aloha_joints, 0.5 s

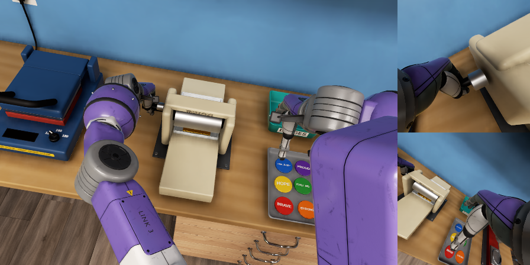R joints 144 13 -82 99 -103 97 -95, 492 65 292, 0 0 -100, 100 0 0, 96, tips 15 -12 123, 21 106 124, 4 106 125, -13 107 122. L joints -54 134 59 44 131 -39 -14, 693 403 49, -1 -18 -98, -100 1 0, 0, tips 17 -40 123, 17 -53 124, 6 -45 62, -10 -43 56. Torso joints 363. Camera 54 255 820, 60 -1 -80, 13 -99 11
[-0.946, 2.341, 1.036, 0.775, 2.294, -0.678, -0.241, 0.00, 0.017, -0.040, 0.123, 0.017, -0.053, 0.124, 0.006, -0.045, 0.062, -0.010, -0.043, 0.056, 2.518, 0.223, -1.427, 1.737, -1.792, 1.695, -1.659, 1.00, 0.015, -0.012, 0.123, 0.021, 0.106, 0.124, 0.004, 0.106, 0.125, -0.013, 0.107, 0.122, 0.363]

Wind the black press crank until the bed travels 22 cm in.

[-0.799, 2.424, 1.051, 0.611, 2.279, -0.902, -0.228, 0.00, 0.018, -0.055, 0.117, 0.018, -0.045, 0.120, 0.006, -0.045, 0.064, -0.011, -0.042, 0.056, 2.518, 0.223, -1.426, 1.738, -1.791, 1.696, -1.658, 1.00, 0.015, -0.012, 0.123, 0.021, 0.106, 0.124, 0.004, 0.106, 0.125, -0.013, 0.107, 0.122, 0.363]
